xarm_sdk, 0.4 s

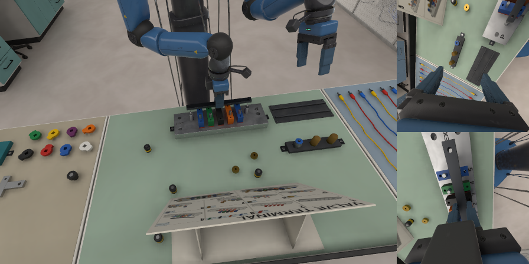R 314 -44 114, 0 0 -100, -97 25 0, 20. L 426 215 262, 34 0 -94, -94 9 -34, 88. Base. Camera 807 -270 659, -58 16 -80, 35 93 -7
right.set_servo_cartesian([313.7, -43.8, 114.5, 180.0, -0.1, -104.6])
right.set_gripper_position(178)
left.set_servo_cartesian([426.1, 215.0, 262.0, -160.0, 1.9, -94.7])
left.set_gripper_position(799)
base.move(0.0, 0.0, 0.0)

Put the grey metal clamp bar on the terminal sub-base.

right.set_servo_cartesian([313.2, -43.0, 111.2, 179.9, 0.0, -104.6])
right.set_gripper_position(83)
left.set_servo_cartesian([426.4, 214.9, 262.0, -160.0, 1.9, -94.7])
base.move(0.1, -0.1, 0.0)
